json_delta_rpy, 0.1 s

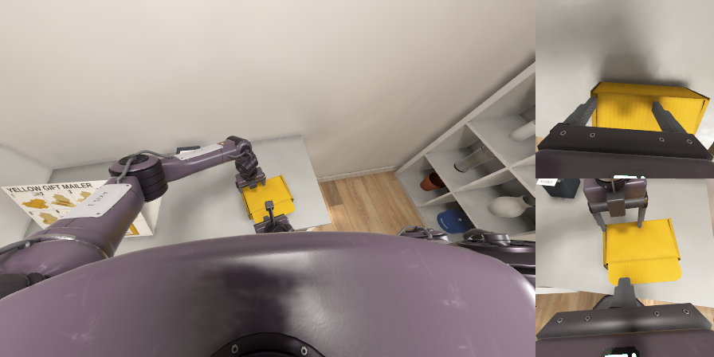R 295 -13 162, 52 16 -84, 29 -96 0, 0. L 471 41 85, 1 -3 -100, 28 -96 3, 100. Base. Camera 114 -4 841, 46 -3 -88, -7 -100 0

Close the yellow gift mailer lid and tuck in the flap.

{"right": {"position": {"x": 5.4, "y": 2.8, "z": -8.7}, "rotation": {"roll": -0.7, "pitch": 1.9, "yaw": 0.0}}}
